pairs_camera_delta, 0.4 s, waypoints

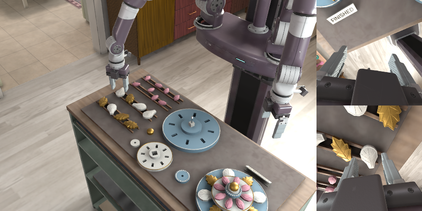R -180 -86 1471, 1 75 66, -95 -19 23, 53. L 403 68 1127, 0 75 66, -12 -66 75, 94. Base. Camera 1834, 0 -75 -66

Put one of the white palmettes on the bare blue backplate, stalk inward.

R: position x=+0 y=+20 z=+17 rotation rx=+0.0 ry=-0.1 rz=+0.1 | L: position x=+0 y=+0 z=+0 | base forward=+0 left=+0 turn_left=+0.0
